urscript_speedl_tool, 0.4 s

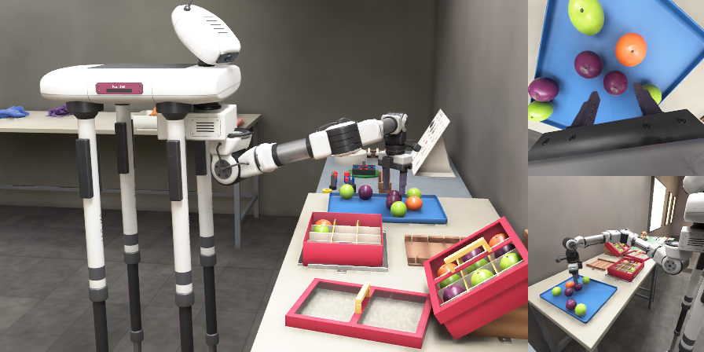R 429 549 2057, 1 100 0, 58 0 -81, 61. Base. Camera 1481, 0 24 97, 100 1 0

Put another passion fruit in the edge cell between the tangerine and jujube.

speedl(in_tool([-0.001, -0.002, 0.055, 0.00, 0.00, 0.00]), a=5)
rq_move(121)
set_base([0.000, 0.000, 0.000])
